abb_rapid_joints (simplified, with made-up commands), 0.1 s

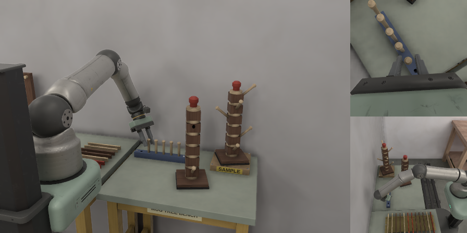R joints -1 71 5 62 -33 68 -40, 645 -61 798, -24 -44 -87, -88 48 0, 32. Torso joints 572. Base. Camera -635 -524 1391, 92 24 -32, 25 -97 1
MoveAbsJ [-0.6,71.0,5.0,62.4,-32.5,67.6,-40.2], v10, fine, tool0;
g_MoveTo 31.5;
Set_torso [572.0];
Set_base [0.0,0.0,0.0];

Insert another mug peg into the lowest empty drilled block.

MoveAbsJ [-0.8,72.7,4.8,61.4,-32.6,66.8,-39.9], v100, fine, tool0;
Set_base [0.0,-0.2,0.0];
